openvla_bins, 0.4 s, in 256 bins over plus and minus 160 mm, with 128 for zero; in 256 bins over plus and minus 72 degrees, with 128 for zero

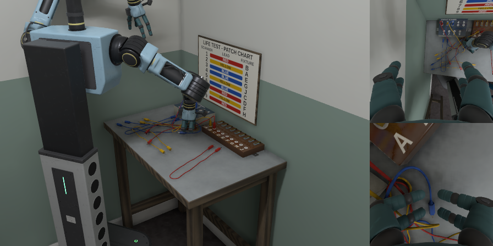R 18 47 1859, -3 90 43, -17 42 -89, 18, tips 19 -17 109, 19 18 109, -19 18 109, -19 -18 109. L -215 -446 1766, 11 75 66, 59 48 -64, 112, tips 19 66 131, 19 -66 131, -19 -66 131, -19 66 131. Base. Camera 853, -2 -90 -43

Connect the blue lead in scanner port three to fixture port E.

128 133 130 129 127 128 8 128 133 128 128 124 128 128 124 128 128 132 128 128 128 128 128 128 128 255 128 128 128 128 128 128 128 128 128 128 128 128 128 128 128
